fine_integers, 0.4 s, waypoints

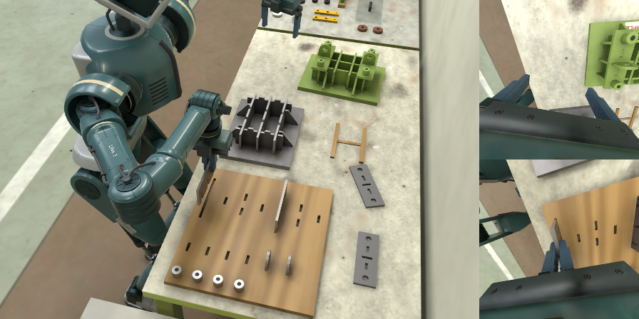R 297 -172 952, 0 1 -100, 100 -2 -1, 6. L 359 439 1020, -1 1 -100, 93 -36 -1, 110. Base. Camera 589 -1012 1875, -17 68 -71, 97 25 0
29678,-17158,95216,-22409,-21883,-39,576,35944,43948,101963,-25841,-17695,18,11000,0,0,0

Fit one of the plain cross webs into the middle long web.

31703,-12087,100268,-25095,-18837,16,0,35959,43952,101957,-25992,-17494,-22,11000,7,4,5
